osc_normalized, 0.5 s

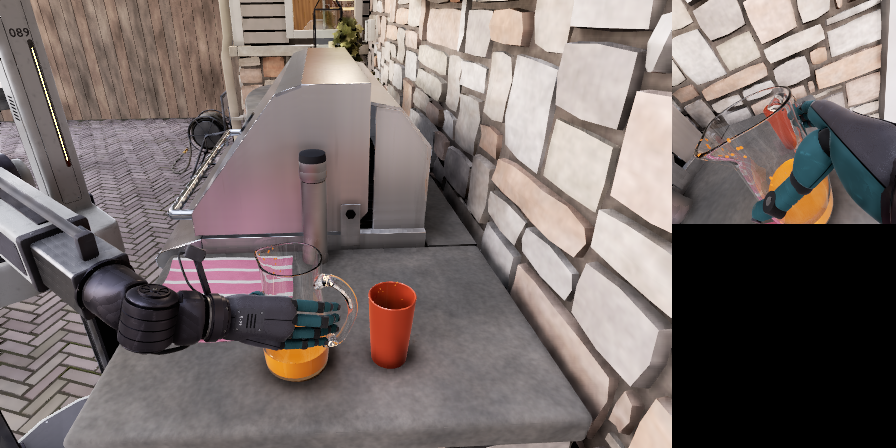R 671 279 135, -30 82 -48, 93 37 5, 93, tips 15 -25 115, 21 118 110, 4 119 114, -12 119 111, -29 115 88. Camera 1094 -80 564, -60 65 -46, 74 68 -1

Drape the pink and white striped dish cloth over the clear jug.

[0.023, -0.061, 0.042, 0.000, 0.000, 0.000, -1.00, 0.000, 0.000, 0.000, 0.000, 0.000, 0.000, 0.000, 0.000, 0.000, 0.000, 0.000, 0.000, 0.000, 0.000, 0.000]
